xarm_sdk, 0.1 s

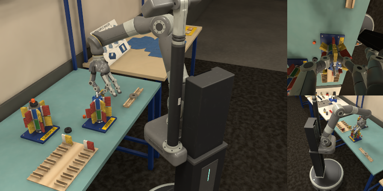R 472 233 192, -20 11 -97, -82 -57 10, 4, tips 0 -15 175, 30 99 175, 0 12 177, -30 102 174. Base. Camera -800 831 986, 70 -49 -51, -58 -82 -1
arm.set_servo_cartesian([471.9, 233.2, 192.4, 174.0, 11.6, -56.3])
arm.set_gripper_position(20)
arm.move_thumb(0.0, -14.8, 174.7)
arm.move_index(30.3, 99.2, 175.0)
arm.move_middle(0.0, 12.1, 177.0)
arm.move_ring(-30.3, 101.6, 174.2)
base.move(0.0, 0.0, 0.0)

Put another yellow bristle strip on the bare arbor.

arm.set_servo_cartesian([472.0, 233.3, 187.4, 174.0, 11.6, -56.3])
arm.set_gripper_position(0)
arm.move_thumb(0.0, 3.3, 166.4)
arm.move_index(30.3, 99.0, 175.1)
arm.move_middle(0.0, -15.1, 163.7)
arm.move_ring(-30.3, 107.6, 169.6)
